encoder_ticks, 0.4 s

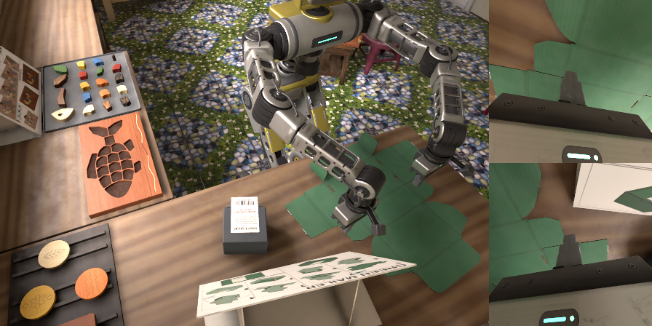R joints 94 26 -110 53 104 -77 21, 590 -231 58, 0 0 -100, 8 -100 0, 0. L joints 87 8 -95 52 -89 84 -132, 568 63 57, 0 1 -100, 8 -100 -1, 0. Torso joints 283. Base. Camera 853 -690 867, -57 30 -77, 46 89 0
3112,2339,793,2651,3233,1174,2286,0,3036,2142,964,2637,1034,3002,550,0,283,0,0,2048

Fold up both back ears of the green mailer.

3065,2313,767,2608,3242,1218,2274,0,2980,2106,950,2565,1017,2948,507,0,277,0,0,2048
